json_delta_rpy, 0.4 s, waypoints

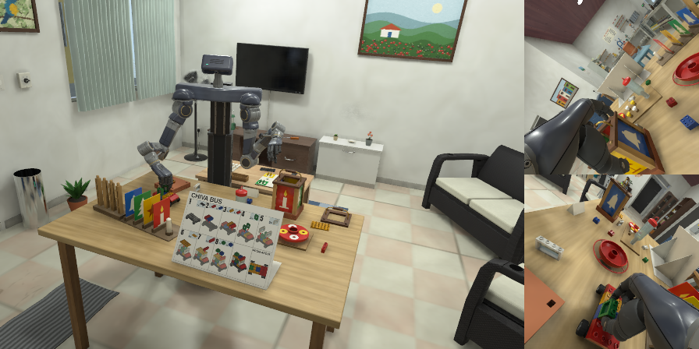R 468 -208 80, 0 0 -100, 37 93 0, 15, tips 14 26 124, 15 67 125, 7 45 63, -10 43 56, -22 42 51. L 346 372 243, 46 15 -87, -87 28 -41, 80, tips 15 1 124, 24 -94 125, 6 -94 126, -10 -40 66, -22 -39 59. Base. Camera 2254 366 906, -93 -3 -37, -5 100 6

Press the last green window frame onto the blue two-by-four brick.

{"right": {"position": {"x": -0.3, "y": -0.2, "z": -8.5}, "rotation": {"roll": 0.0, "pitch": 0.1, "yaw": 0.0}, "grip": 0.00, "thumb": {"thumb_x": 2.9, "thumb_y": 20.9, "thumb_z": -6.0}, "index": {"index_x": 4.0, "index_y": -21.0, "index_z": -7.0}, "middle": {"middle_x": 0.0, "middle_y": 0.0, "middle_z": -0.1}, "ring": {"ring_x": -0.1, "ring_y": 0.2, "ring_z": -0.1}, "little": {"little_x": 0.4, "little_y": 0.1, "little_z": 0.1}}, "left": {"position": {"x": 0.1, "y": -0.1, "z": 0.0}, "grip": 0.84, "thumb": {"thumb_x": -0.2, "thumb_y": 0.0, "thumb_z": 0.0}, "index": {"index_x": 0.0, "index_y": -0.2, "index_z": 0.0}, "ring": {"ring_x": 0.0, "ring_y": 0.0, "ring_z": 0.2}, "little": {"little_x": 0.2, "little_y": 0.0, "little_z": 0.0}}, "base": {"forward": 0.0, "left": 0.2, "turn_left": 0.0}}
